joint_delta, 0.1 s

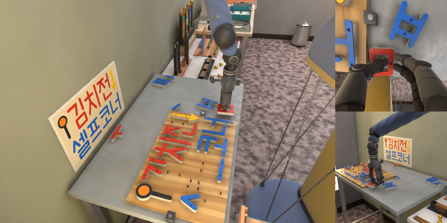R joints 88 43 -125 136 -68 -25 -78, 436 -234 52, -1 -6 -100, -22 -97 6, 10, tips 0 -17 176, 15 14 177, -15 15 178. Torso joints 823. Base. Camera 685 655 724, 4 -78 -62, -100 0 -5

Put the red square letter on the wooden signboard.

R515466523490487541599490t500512495i500490496m500491496 T501 B500500500
